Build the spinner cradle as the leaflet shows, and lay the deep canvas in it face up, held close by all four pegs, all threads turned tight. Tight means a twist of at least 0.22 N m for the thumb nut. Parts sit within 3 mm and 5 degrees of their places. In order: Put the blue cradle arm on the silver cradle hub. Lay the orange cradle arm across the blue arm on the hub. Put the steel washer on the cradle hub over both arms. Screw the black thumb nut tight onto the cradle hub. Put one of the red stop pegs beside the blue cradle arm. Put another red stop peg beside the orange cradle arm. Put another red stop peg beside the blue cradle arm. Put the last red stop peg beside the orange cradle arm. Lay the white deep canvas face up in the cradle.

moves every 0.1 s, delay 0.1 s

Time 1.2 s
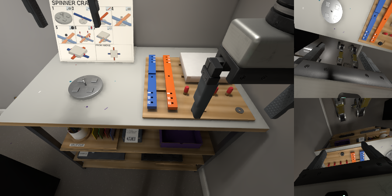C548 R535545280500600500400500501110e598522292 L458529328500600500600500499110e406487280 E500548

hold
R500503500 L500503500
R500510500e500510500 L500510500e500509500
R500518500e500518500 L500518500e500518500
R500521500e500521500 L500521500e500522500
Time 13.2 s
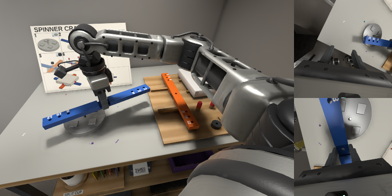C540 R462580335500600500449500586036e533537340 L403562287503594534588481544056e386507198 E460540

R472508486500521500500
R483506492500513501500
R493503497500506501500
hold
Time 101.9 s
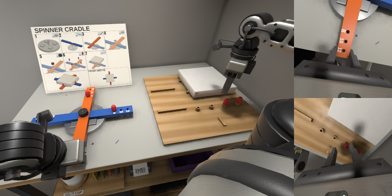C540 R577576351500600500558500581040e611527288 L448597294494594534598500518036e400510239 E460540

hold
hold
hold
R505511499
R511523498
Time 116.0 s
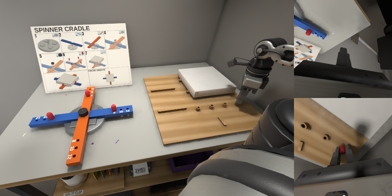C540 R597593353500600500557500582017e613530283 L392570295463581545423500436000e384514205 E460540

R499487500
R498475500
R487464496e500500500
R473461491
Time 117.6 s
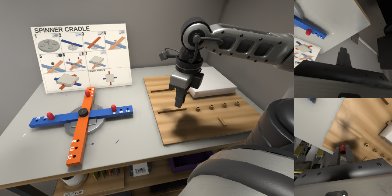C540 R524576330500600500557500582017e597531314 L392570295463581545423500436000e384514205 E460540

R440500481
R440500481e436503537
R440500481e432500529
R441500481
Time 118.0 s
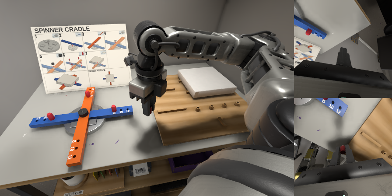C540 R498577321500600500557500582017e572534333 L392570295463581545423500436000e384515205 E460540

R441500480
R441500480
R441502481
R442507481
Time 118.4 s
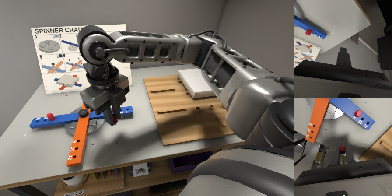C540 R473577313500600500557500582017e542535340 L392571295463581545423500436000e384515205 E460540

R449514483
R458519486
R471518491
R483513496
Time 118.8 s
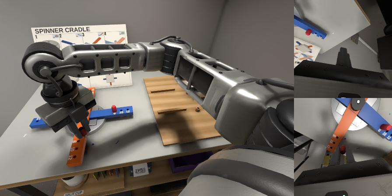C540 R454582307500600500557500582017e518538337 L392571295463581545423500436000e384515205 E460540

R492507499
hold
hold
hold
hold
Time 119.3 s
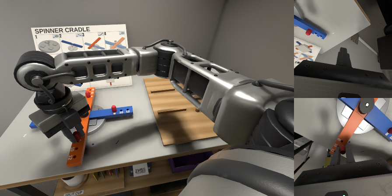C540 R449586305500600500557500582017e514539335 L392571295463581545423500436000e384515205 E460540

hold
R498501501
R496502502
R496503503
R496503503
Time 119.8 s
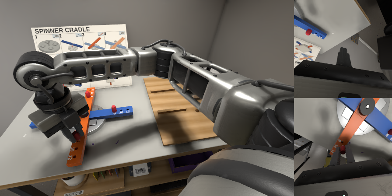C540 R448586306500600500557500582017e514539335 L392571295463581545423500436000e384515205 E460540

R496502503500500499500
R496502503
R497503502
R499505500
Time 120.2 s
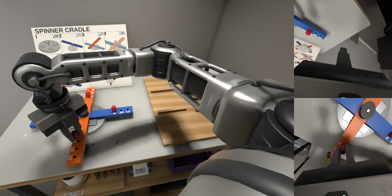C540 R446587307501600500557500582017e513540334 L392571295463581545423500436000e384515205 E460540

R500506499
R500506500
R500506500
R500507500
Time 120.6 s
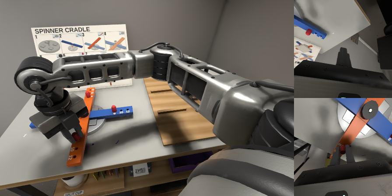C540 R446589307501600500557500582017e512541334 L392571295463581545423500436000e384515205 E460540

R500508500
R501509500
R501510500
R501511501
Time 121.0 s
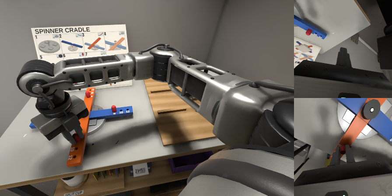C540 R446591307500600500557500582017e512542334 L392571295463581545423500436000e384515205 E460540

R501512501
R501512501
R500500501500500500500
hold
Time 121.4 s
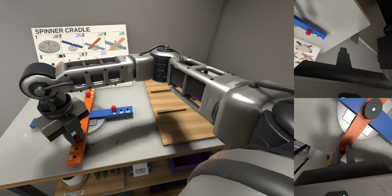C540 R446592307500600500557500582017e513542334 L392571295463581545423500436000e384515205 E460540

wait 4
R500499501
R500498501
hold
hold
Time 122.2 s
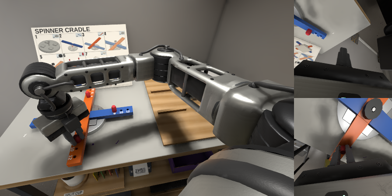C540 R446592307500600500557500582017e513542334 L392571295463581545423500436000e384515205 E460540

hold
R500500500
hold
hold
hold
R500500500500500500523
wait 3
R500495500
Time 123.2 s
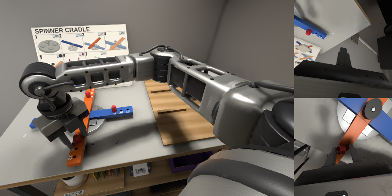C540 R446592307500600500557500582040e513542334 L392571295463581545423500436000e384515205 E460540

R500482500
R496468504501501501500
R487459514505503503500
R475462527509505507500
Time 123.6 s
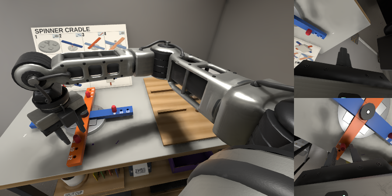C540 R445585308499600500558500582040e512539334 L392571295463581545423500436000e384515205 E460540

R463478540513508512500
R455492548515509515500
R452497551516509517500
R453497550516509517460
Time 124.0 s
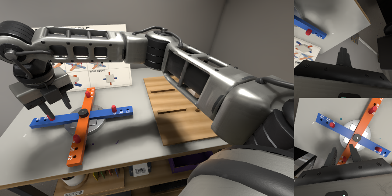C540 R431574324485597518566496575040e508532333 L392571295463581545423500436000e384515205 E460540

R457497547515508517500
R464498539512506515500
R475499527508504510500
R485500516505503506500
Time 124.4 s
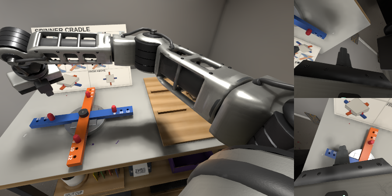C540 R413572343467585540575498566000e502532330 L392571295463581545423500436000e384515205 E460540

hold
R499501502
R500500500
R500500500
